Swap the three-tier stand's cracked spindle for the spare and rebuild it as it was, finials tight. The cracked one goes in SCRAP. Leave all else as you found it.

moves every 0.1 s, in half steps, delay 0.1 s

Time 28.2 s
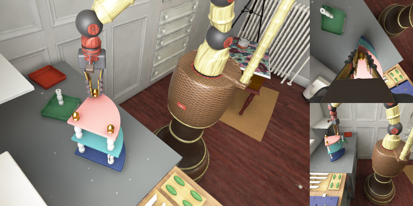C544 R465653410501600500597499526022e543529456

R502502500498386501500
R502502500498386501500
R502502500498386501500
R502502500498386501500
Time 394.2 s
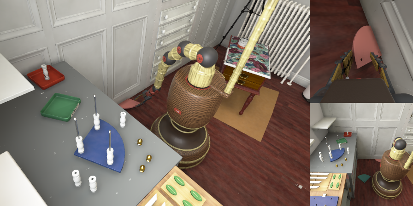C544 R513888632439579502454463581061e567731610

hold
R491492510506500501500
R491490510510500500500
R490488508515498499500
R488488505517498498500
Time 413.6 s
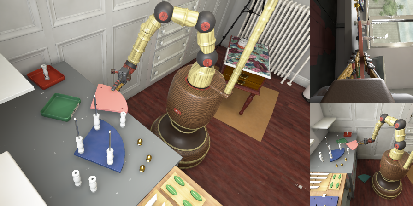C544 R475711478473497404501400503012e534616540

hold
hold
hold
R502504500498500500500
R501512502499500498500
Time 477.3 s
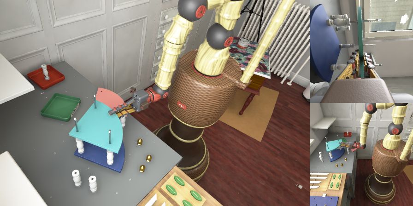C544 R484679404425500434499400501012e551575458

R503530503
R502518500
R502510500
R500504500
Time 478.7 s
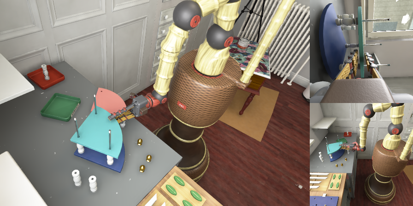C544 R484687404424501435499400500024e548583457

hold
R511496505
R522496509
R539498518
R552496523
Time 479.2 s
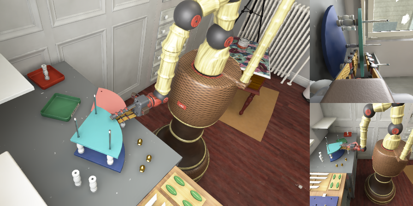C544 R487687405424501435499400500024e549582457

R554494523
R547486519
R534474514
R524462510
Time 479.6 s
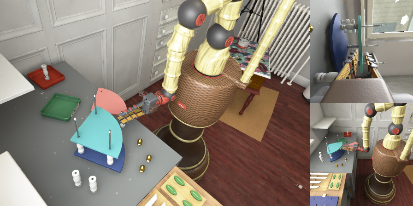C544 R497685409424501435499400500024e552581457

R513462505
R509472504
hold
hold
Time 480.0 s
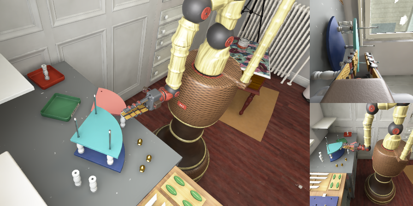C544 R499679410424501435499400500024e555575458

hold
Re433500455
hold
R501496502
R501494502500500500522
R499488498502500499500
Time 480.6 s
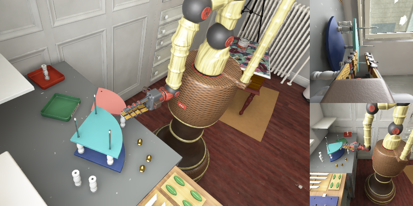C544 R499679410424501435499400500024e555575458

R495480488505500495500
R490462475509502488500
R488448464515504481500
R483426453518504476500
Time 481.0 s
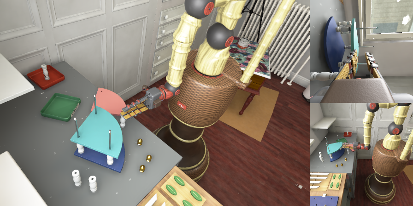C544 R498676407424506435495400497031e558568458

R481416444523502473500
R478408439525496471500
R478410437526492469500
R477414435528490468500
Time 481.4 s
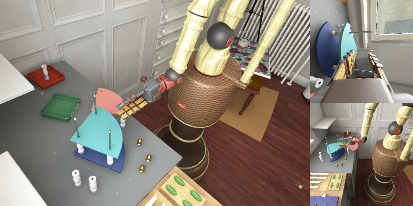C544 R494661396427528438478404482046e570543462

R476422430531488466500
R473432426534488463500
R471444423538490462500
R470458421540492462500
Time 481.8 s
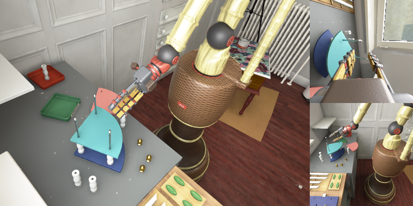C544 R489646382441556442459417461046e578526468

R472472419540494460500
R474484418540494460500
R476492418538494462500
R477500425537494464500
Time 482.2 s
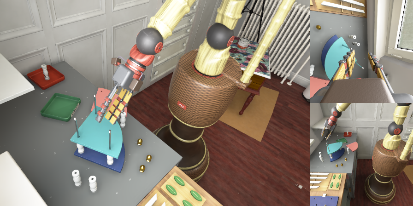C544 R483640367459580457444441442046e569524457

R476506428535494465500
R477514435534494469500
R479532442531496473500
R483548449526496477500
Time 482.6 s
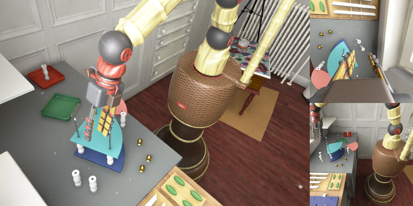C544 R477642349485597483436477427046e553536436

R487572460521498482500
R490592473515498487500
R495610488508500492500
R498612500
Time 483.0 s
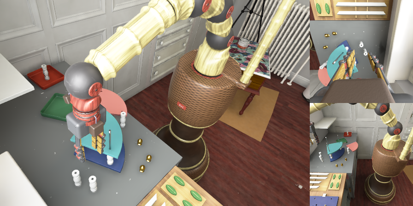C544 R474656340499600499436498423046e541557419

R499606504
R501594504
R501580504
R500564502
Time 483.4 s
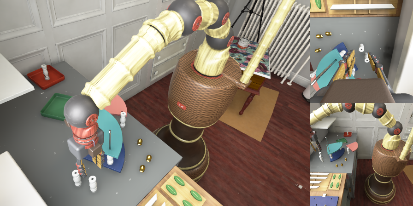C544 R473677339500600501436501424046e537568415

R500542502
R499526504
R501508504
hold
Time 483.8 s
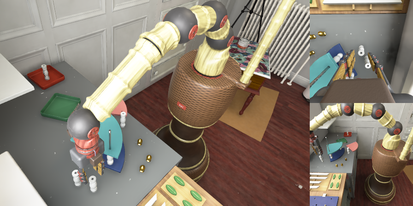C544 R473688339500600500436500424046e536574413

hold
hold
hold
R499506504
R499518504
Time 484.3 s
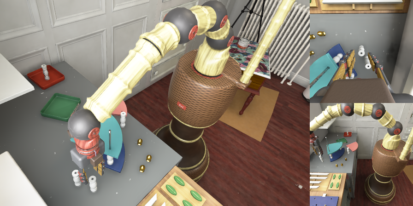C544 R473688339500600500436500424046e535574413

R501540504
R501552502
R501554502502500500500
R500546502
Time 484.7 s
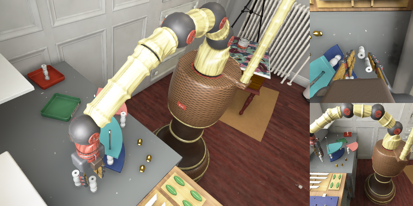C544 R473696339500600500436500424046e534578412

R500530502
R501518504
R501506504
hold
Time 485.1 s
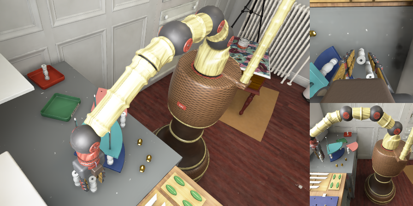C544 R473703339500600501436501424046e534583411

hold
hold
R501496504498500500460
R501496504498500500460
R499496504500500500460
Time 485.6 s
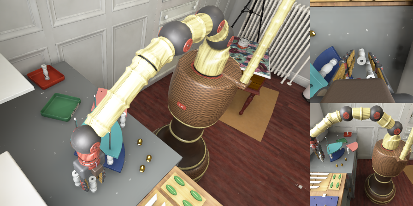C544 R473704339500600501436500424046e533583411

hold
hold
R501496502500500500460
R501496502500500500465
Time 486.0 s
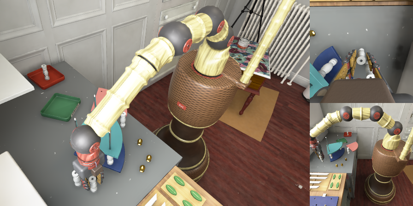C544 R473704339500600501436501424030e533584411

hold
R501496504
hold
hold
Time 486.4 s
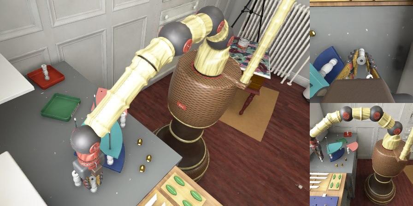C544 R473704339500600501436501424023e533584410

hold
hold
hold
R501486502
R501472502
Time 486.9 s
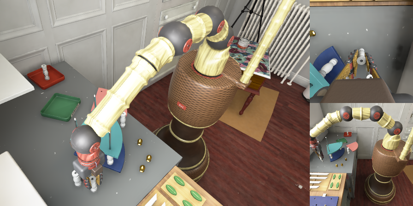C544 R473704339500600501436501424022e533584411

R501448504
R502428509
R506404516
R511392523
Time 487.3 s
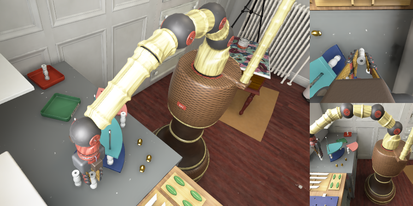C544 R474694340500600501436500424022e535578412

R512382528
R511382529
R511384529500502500500
R513384530
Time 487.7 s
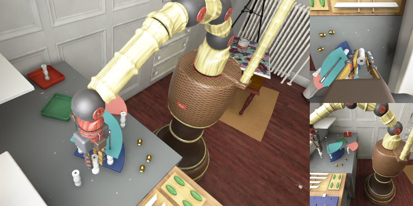C544 R476671344499600500436500424022e539562418

R513384532500502498500
R513382532
R513384532502502499500
R516388535
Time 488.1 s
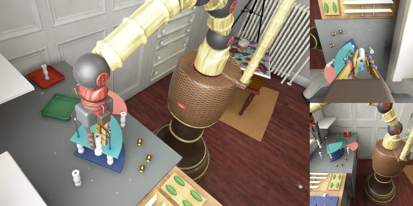C544 R478649350499600500435500424022e544547426

R518402537
R519420542500502498500
R520448546
R519472548500502498500
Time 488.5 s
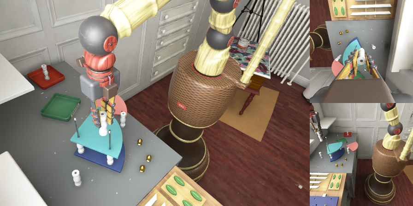C544 R482631357500600501434500425022e550537433

R516494543502502500500
R514506534
R509524523
R504532511500502498500
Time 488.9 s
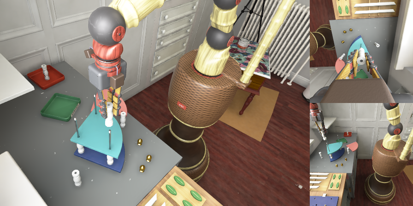C544 R485631365500600501433501426022e554531439

R499530504
R500520502
R501508502
hold
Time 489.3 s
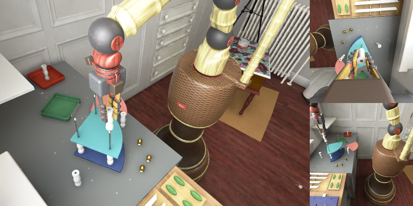C544 R485637365501600502432502427022e553533438

hold
hold
hold
hold
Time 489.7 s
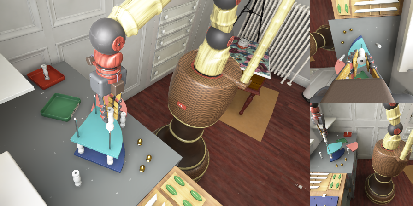C544 R485637365500600501432501427022e553533439

hold
hold
R499502504498500501500
R499508504
R501512504
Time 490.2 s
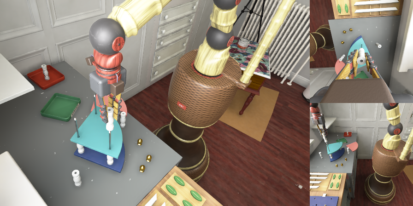C544 R485637365500600501432501426022e553532439

R500510502500500502500
R500510502
R501508504
R501508504
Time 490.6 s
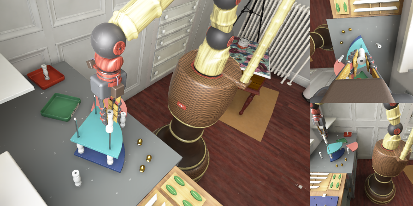C544 R485640365499600501432500426022e553533438

R499506504
hold
hold
hold
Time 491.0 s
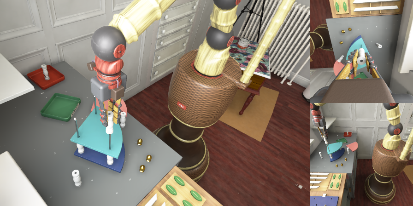C544 R485642365499600501432500426022e553534438

R501506502
R501518502
R499538504
R499550504
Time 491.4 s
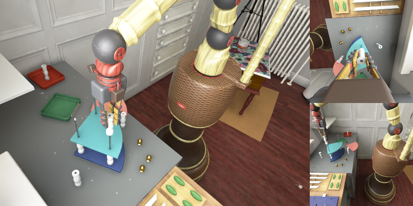C544 R485644365499600501432500426022e552534438

R499560504
R500560502
R500560502
R499558504
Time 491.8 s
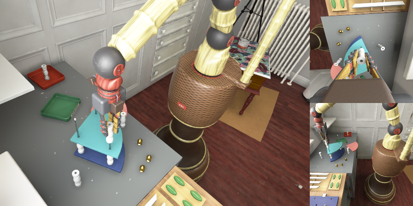C544 R485657365499600501432500426022e550538435

R499552504
R499546504
R500532502
R500518502
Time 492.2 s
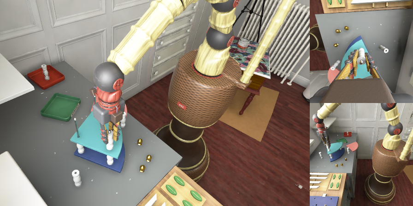C544 R485668365499600501432500426022e547543432

hold
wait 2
R499498504500500500523
hold
hold
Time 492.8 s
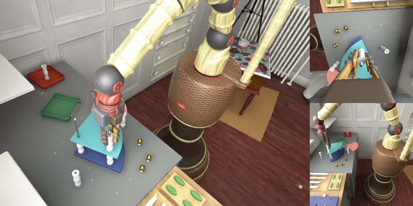C544 R485669365499600501432500426022e547544432

hold
hold
R501496502
hold
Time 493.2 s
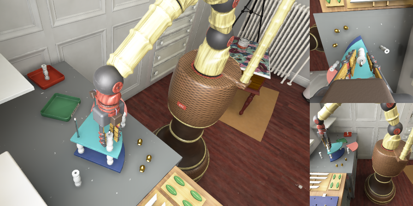C544 R485669365499600501432500426040e547544432

hold
hold
hold
R501486502
R501472502
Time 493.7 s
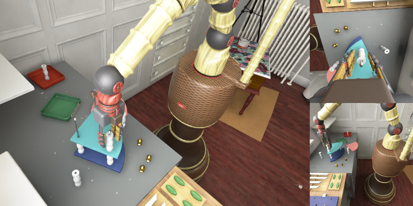C544 R485669365499600501432500426046e547544432

R501448502
R501428504
R501412502
R500412502
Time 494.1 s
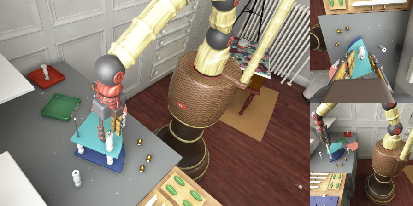C544 R485659365499600500432500426046e549540434

R491426496
R478450489
R459474472
R442492459500502500500
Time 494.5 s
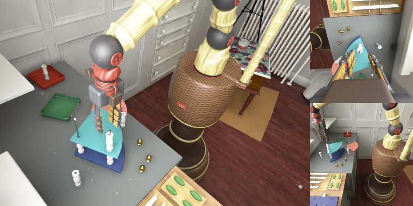C544 R483646363499600501432500426046e550536436

R433514453
R435536456498502500500
R442562459498502500500
R449584465
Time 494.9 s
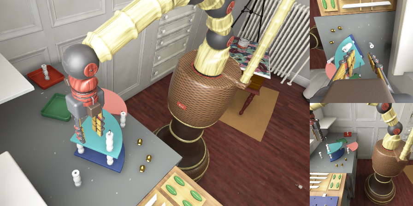C544 R470651353500600501431501427046e541547428

R458602471
R463606475498502501500
R470602480
R473594483
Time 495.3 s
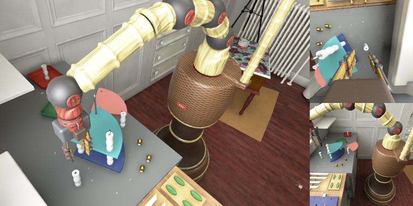C544 R461671347500600501431501428046e532565420

R479578487
R485562492
R495540497
R500524500
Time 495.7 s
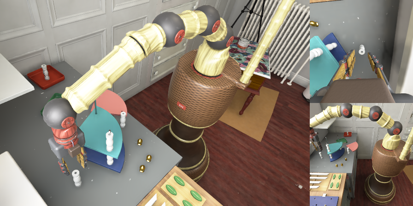C544 R457686344500600501430501428046e527579416

R501510502
hold
hold
R501496502
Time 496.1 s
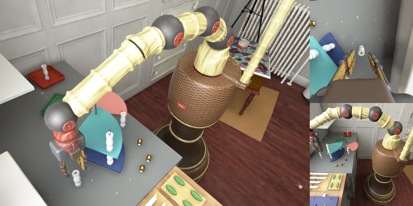C544 R457689344500600500430500428046e527581415

R501496502
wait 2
R501506502
R501518502
R501538502
R500550502
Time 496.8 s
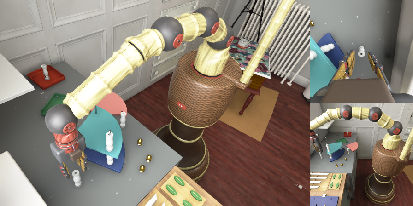C544 R457692344500600500430500428046e527583415

R501554502
R501546502
R501530502
R501518504
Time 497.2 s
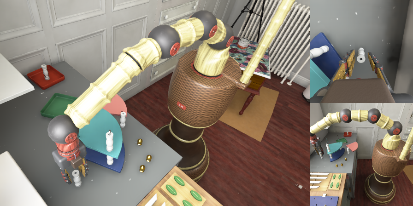C544 R457702344500600500430500428046e525589414

R501506504
hold
hold
hold
R501496502502500500460
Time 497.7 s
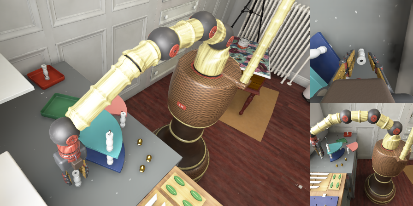C544 R457704344500600500430500428046e525591414

R501496502502500500460
R501496502500500500460
hold
hold
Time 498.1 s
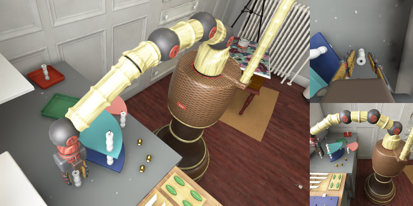C544 R457704344500600501430500428045e525592413

R501496502500500500460
hold
hold
hold
